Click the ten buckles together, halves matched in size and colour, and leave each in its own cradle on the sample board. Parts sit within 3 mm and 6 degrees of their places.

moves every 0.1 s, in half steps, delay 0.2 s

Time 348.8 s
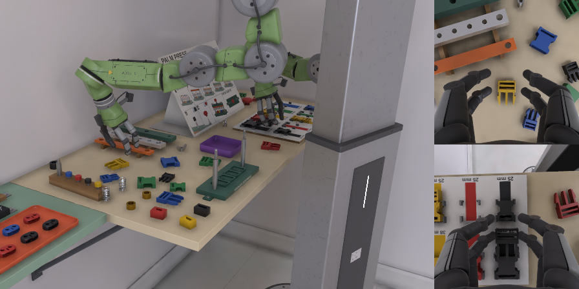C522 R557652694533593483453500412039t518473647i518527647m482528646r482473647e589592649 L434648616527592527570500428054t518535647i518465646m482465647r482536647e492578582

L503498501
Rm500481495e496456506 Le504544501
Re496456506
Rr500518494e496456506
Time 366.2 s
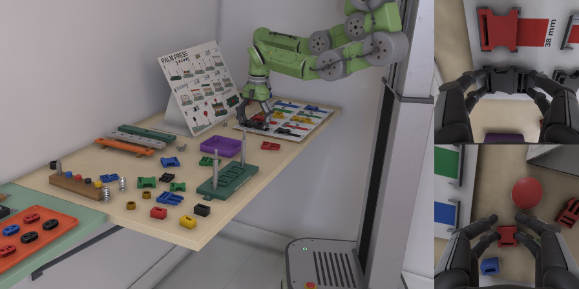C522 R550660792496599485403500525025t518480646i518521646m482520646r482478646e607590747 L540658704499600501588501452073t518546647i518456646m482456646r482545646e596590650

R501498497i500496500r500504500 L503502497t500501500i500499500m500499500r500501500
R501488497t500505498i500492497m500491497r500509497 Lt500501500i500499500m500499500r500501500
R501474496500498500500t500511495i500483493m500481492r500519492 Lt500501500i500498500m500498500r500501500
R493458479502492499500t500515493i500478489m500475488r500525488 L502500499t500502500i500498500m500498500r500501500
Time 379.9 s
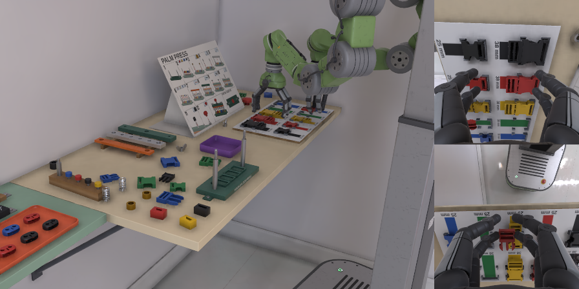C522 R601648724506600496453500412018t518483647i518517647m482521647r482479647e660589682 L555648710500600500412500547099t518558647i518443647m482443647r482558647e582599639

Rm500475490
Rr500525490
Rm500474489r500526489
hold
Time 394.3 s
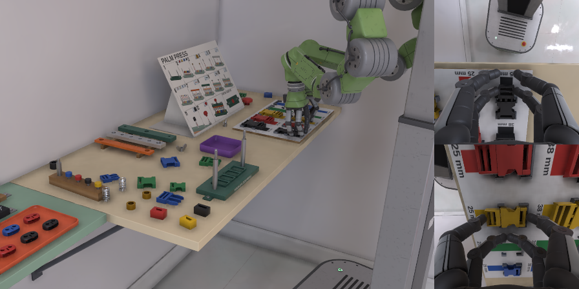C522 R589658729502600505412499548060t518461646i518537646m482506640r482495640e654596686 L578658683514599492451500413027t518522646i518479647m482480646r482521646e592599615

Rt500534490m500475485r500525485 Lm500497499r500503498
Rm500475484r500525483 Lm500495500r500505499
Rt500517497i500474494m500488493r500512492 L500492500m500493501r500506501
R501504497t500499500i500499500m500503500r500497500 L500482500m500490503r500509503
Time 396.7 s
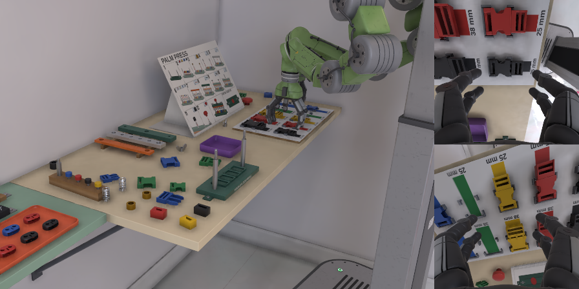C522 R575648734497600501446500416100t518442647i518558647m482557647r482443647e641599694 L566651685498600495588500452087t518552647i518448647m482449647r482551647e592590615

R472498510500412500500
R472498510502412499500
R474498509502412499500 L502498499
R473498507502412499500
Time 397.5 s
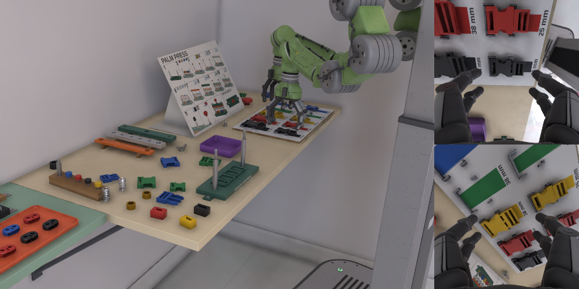C522 R563648738500600499565499424100t518442647i518558647m482557647r482443647e628600701 L566651685498600495588500452087t518552647i518448647m482449647r482551647e592590615

R490514501503466501500
R498506501501486502500
R501500497501496502500
R502498499
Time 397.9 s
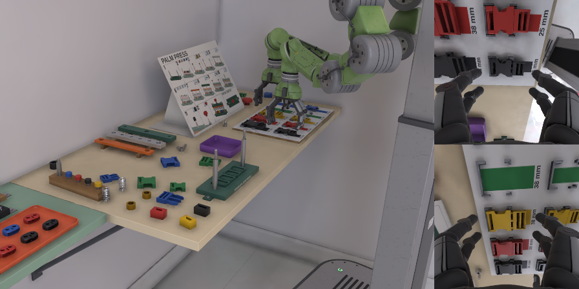C522 R560652740500600500588500452100t518442647i518558647m482557647r482443647e626601702 L566651685498600495588500452087t518552647i518448647m482449647r482551647e592590615

Re495508504
hold
hold
hold
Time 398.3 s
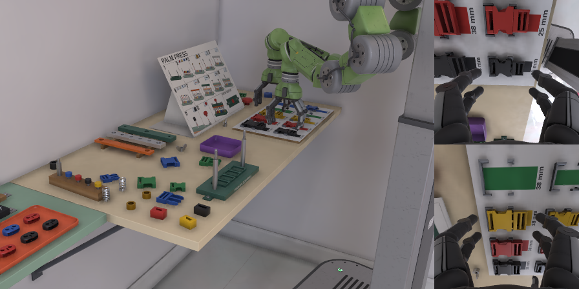C522 R560651740500600500588500453100t518442647i518558647m482557647r482443647e626602702 L566651685498600495588500452087t518552647i518448647m482449647r482551647e592590615

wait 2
L501500497
hold
L501498497
L501498497
hold
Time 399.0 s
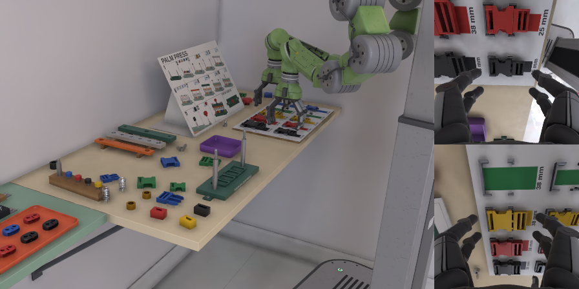C522 R560651740500600500588501453100t518442647i518558647m482557647r482443647e626602702 L566651685498600495588500452087t518552647i518448647m482449647r482551647e592590615

R501502497 L501502497
R501518497 L501518497
R501534497t500502500i500497500m500498500r500501500 L499536498t500497500i500502500m500503500r500498500
R501536497499500498500t500508500i500492500m500492500r500507500 L499536498t500491500i500508500m500508500r500492500
R501524497t500511500i500488500m500489500r500511500e498502501 L500524500t500488500i500512500m500512500r500489500e500518500
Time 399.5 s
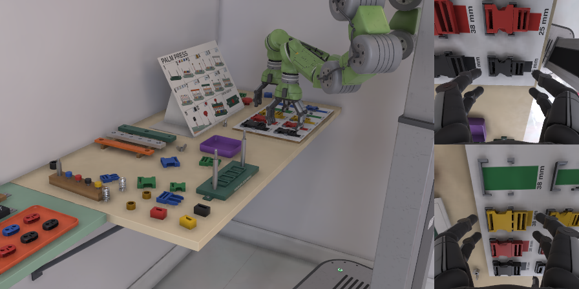C522 R560654740500600500588500453100t518442647i518558647m482557647r482443647e626603702 L566654685498600495588500452087t518552647i518448647m482449647r482551647e592592615

R502510499t500510500i500488500m500489500r500511500 L502512499i500512500m500512500r500489500
Rt500504500i500488500m500488500r500504500 L502504499t500494500i500512500m500512500r500488500
R503502497t500495500i500499500m500499500r500501500 Lt500508500i500499500m500512500r500488500
Rt500508501i500482499m500482499r500519499 Lt500508500m500512500r500488500
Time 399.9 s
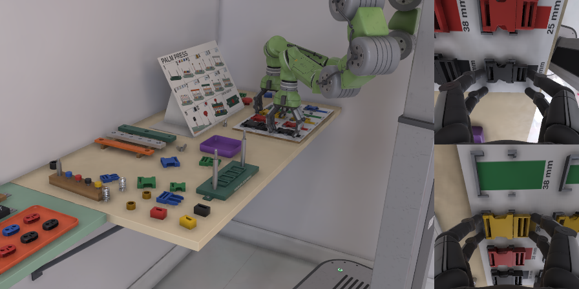C522 R559658740500600500588500453081t518451647i518548647m482547647r482450647e626604702 L565658685498600495588500452069t518542647i518457647m482461647r482540647e592594615

Rt500523498i500465493m500465493r500539493 Lm500512500r500488500
Rt500535494i500453486m500453486r500552486 Lm500512500r500487500
R502504499t500531494i500453486r500547488 Lm500512500r500487500
Rt500529495 Lt500494500i500506500m500503499r500496499
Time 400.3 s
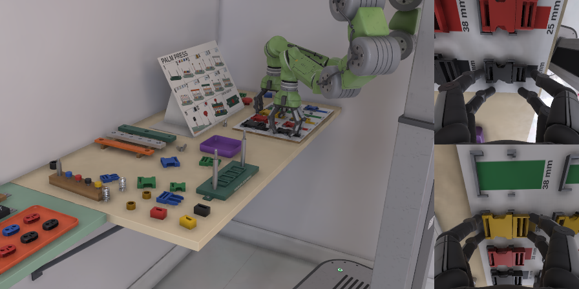C522 R560658740500600500588501453074t518454647i518544646m482543647r482454646e626604701 L566658685497600495588500452079t518549647i518454647m482475647r482526647e592594615

Rt500528495m500455486 Lt500491499i500510499m500504497r500496497
Lt500490499i500513499m500504497r500496497
Lt500493499m500506498r500495498
Rt500521498i500464492m500465492r500536493 Lt500494500i500513499r500495499
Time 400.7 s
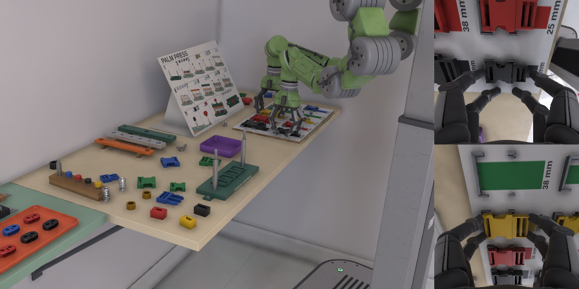C522 R560658740499600500588501453073t518454647i518544646m482543646r482454646e627604701 L565658685497600496588500452070t518543646i518456646m482483645r482517645e592594615

R502504499t500507500i500487499m500487499r500513500 Lm500503500r500497500
R502502499t500499500i500501500m500501500r500499500
Rt500499500i500501500m500501500r500499500e498510501
Rt500499500i500501500m500501500r500499500 Lt500494500i500512500m500502500r500498500
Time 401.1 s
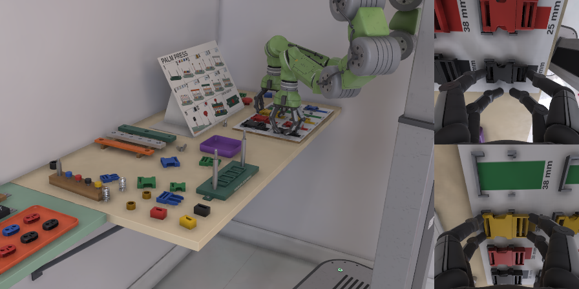C522 R560658740499600500588501453075t518453647i518544646m482544646r482453646e626604701 L565658685497600496588500452066t518541646i518458646m482488644r482512644e592594615

R501500497t500498500i500501500m500501500r500499500 L501502497t500500501i500503501m500490503r500510503
R501498497t500495500i500506500m500507500r500495500 L501502497t500511501i500488502m500468505r500532505
R502490499t500488500i500513500m500513500r500489500 L501502497t500518500i500478501m500454502r500546502
R502480499500502500500t500485499i500516500m500516500r500482500 L501500497t500517499i500476500m500461499r500539499
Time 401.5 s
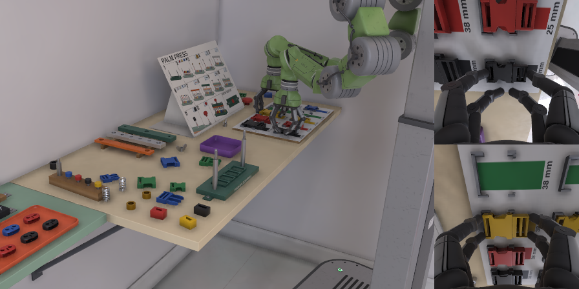C522 R560658740500600500588500453080t518451647i518547646m482546646r482451646e626604701 L565658685497600496588501452064t518542647i518462646m482484646r482516646e592594614

R501468496500508500500t500487500i500515500m500515500 Lt500510499i500480498
R501464489498516501500t500501501i500495500m500496500r500506500 L500496500i500494499
R502468480496526501500t500522500i500489500m500489500r500512500 L501486497
R502472476497536503500t500520500r500512500 L499470498500502500500t500490500i500504500m500503500r500498500
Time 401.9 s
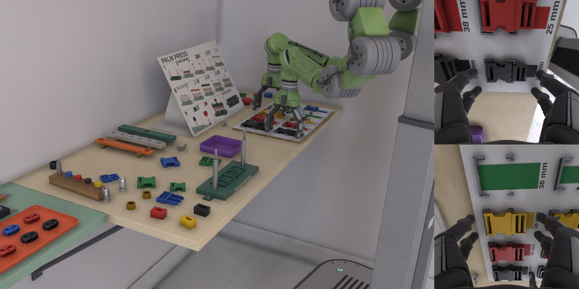C522 R560653739500600500586500449113t518435646i518564647m482564647r482434646e626603701 L565658685498600495588500452106t518560647i518438646m482441647r482559647e592594614

R504480469497548503500t500510499i500490500m500490500r500511500 L491458503506514498500t500483500i500509500m500509500r500491500
R505486465495556504500t500499500i500488500m500489500r500512500 L478456510511532494500t500488500i500513500m500513500r500488500
R503494461495560504500t500499500i500488500m500489500r500512500 L459466516516556486500i500513500m500513500r500488500
R502498461496560506500t500503500i500488500m500489500r500512500 L443480524519574481500i500513500m500513500r500488500
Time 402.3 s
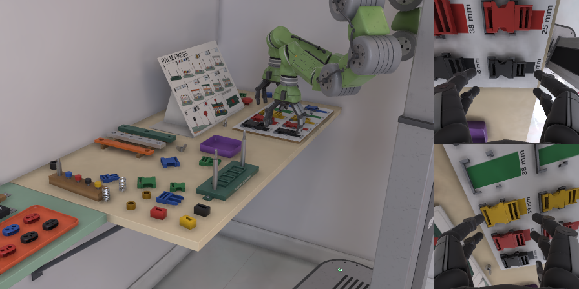C522 R560648734497600498568501426079t518454647i518549647m482549647r482450647e629601699 L564652685498600498584500446089t518548647i518443646m482445646r482555647e592592614

R502496461496560508500t500507500i500489500m500488500r500512500e523508481 L434492529519584475500t500499500i500513500m500513500r500488500e481502524
R503490461496560508500t500508500i500495500m500495500r500505500e525506481 L430498530516586471500t500496500i500513500m500512500r500488500
R503484461496560508500t500509500i500495500m500495500r500505500e525502481 L431500532511588469500t500493500i500511500m500505500r500489500
R504482463498558507500t500502499i500495499m500495499r500505499 L433500533509586470500t500492500i500505500m500505500r500495500
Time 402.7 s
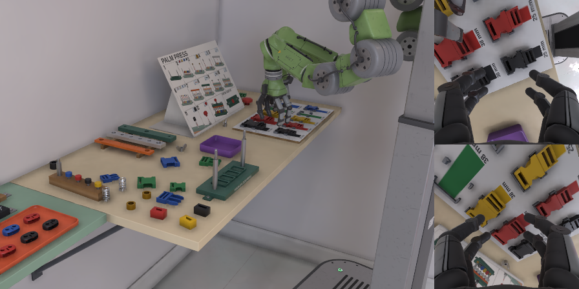C522 R560647726491600498530501405061t518458647i518535647m482536647r482465647e635602694 L553648691516598508545500411070t518546647i518459646m482461646r482541647e583592624

R504484467499552504500t500512498i500479495m500479495r500521495 L438500530503578472500t500489500i500504500r500496500
R503486472499544504500t500504500i500499500m500499500r500501500 L444496528500570475500t500496499i500507499m500508499r500493499
R504488475499536504500t500509499i500492499m500491499r500508499 L453494524499562479500t500499500i500501500m500501500r500498500
R506488479499530503500t500499501i500510502m500509502r500491502 L465494521497550486500t500499500i500501500m500501500r500499500
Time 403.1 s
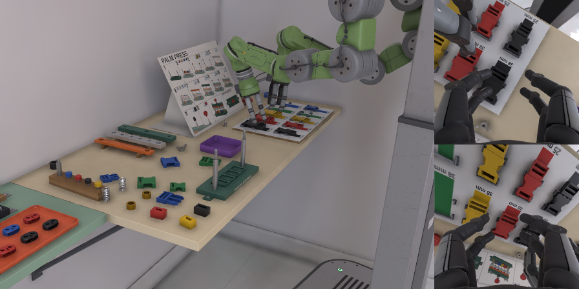C522 R560644719487599502491501400039t518468646i518523645m482524645r482477644e639601691 L540649697540592494487499401051t518535647i518467646m482467646r482533647e562584645

R503490484499522503500 L477492514497532492500t500487498i500514497m500514497r500485497
L490494508499516498500t500499500i500499500m500499500r500501500
R502498495500502500500 Lt500500501i500496501
Lt500504501m500492502
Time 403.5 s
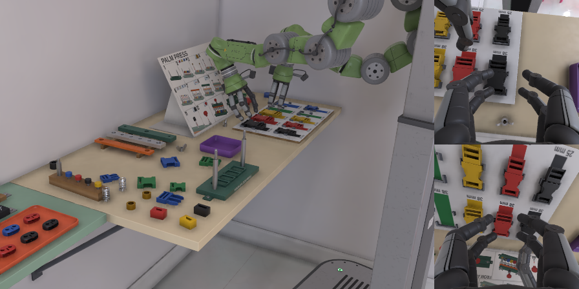C522 R561642715485599504471500404045t518469647i518530646m482530646r482471646e641600689 L533648700546586478457500410036t518528646i518476645m482475645r482524645e553578656

R501500497500500500500
L502498499500498500500 B501502502
B505508510
B511517521
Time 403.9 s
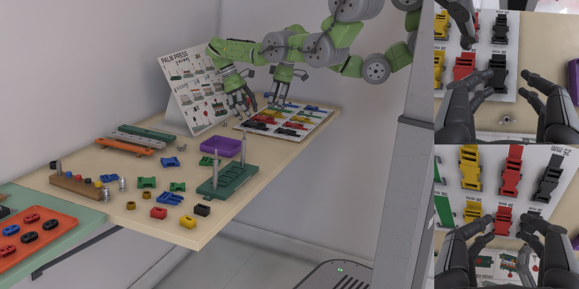C522 R561642715485599505471500404047t518469647i518531646m482531647r482469646e641600689 L533648700545587478456500410047t518532647i518469647m482469647r482531646e553578656

B518527533
L491502492 B524536544
B528544554
B531551562
